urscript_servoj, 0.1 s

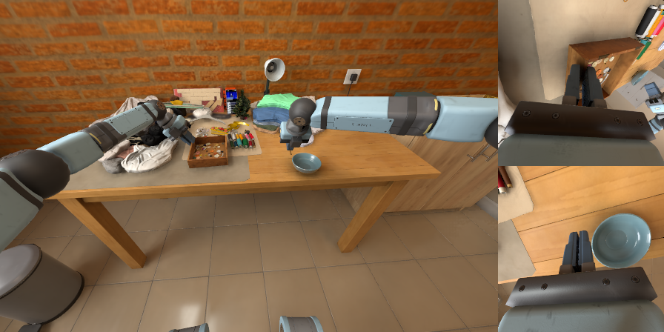R joints 94 37 -101 96 -111 71 -111, 696 -199 95, 43 -3 -90, -8 -100 0, 1. L joints 78 20 -77 38 111 -75 16, 836 200 46, 3 -59 -81, 4 -81 59, 8. Torso joints 123. Camera 152 -6 454, 77 -6 -64, -7 -100 0
servoj([1.6407, 0.6388, -1.7576, 1.6671, -1.9439, 1.2389, -1.9448]) # right
rq_move(252) # right
servoj([1.3673, 0.3405, -1.3448, 0.6710, 1.9310, -1.3144, 0.2722]) # left
rq_move(232) # left
set_torso([0.123])

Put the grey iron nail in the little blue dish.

servoj([1.6322, 0.7338, -1.7658, 1.7151, -1.9539, 1.2163, -1.9851]) # right
rq_move(254) # right
servoj([1.3658, 0.3395, -1.3438, 0.6686, 1.9322, -1.3141, 0.2703]) # left
rq_move(238) # left
